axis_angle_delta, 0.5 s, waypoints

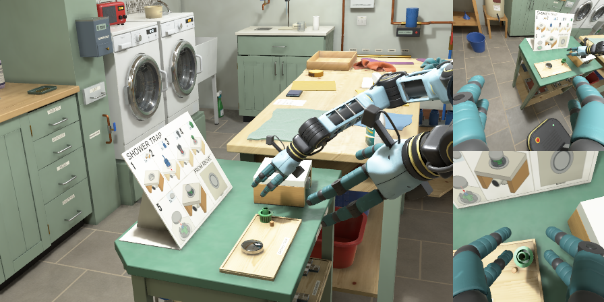R 574 -306 110, 64 -9 -76, -30 -94 -15, 45, tips 18 -30 131, 19 31 131, -19 30 131, -19 -31 131. L 387 348 403, 61 -58 -54, -56 -80 23, 112, tips 19 66 131, 19 -66 131, -19 -66 131, -19 66 131. Base. Camera 442 1080 726, 16 -93 -34, -99 -15 -4

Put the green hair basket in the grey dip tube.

right position: 0.7 2.7 -1.6; rotation: -0.32 0.14 0.94 25.7; gripper: 4.5; thumb: 0.0 0.0 0.0; index: 0.0 0.0 0.0; middle: 0.0 0.0 0.0; ring: 0.0 0.0 0.0
left position: 0.0 0.0 0.0
base: 0.0 0.0 0.0
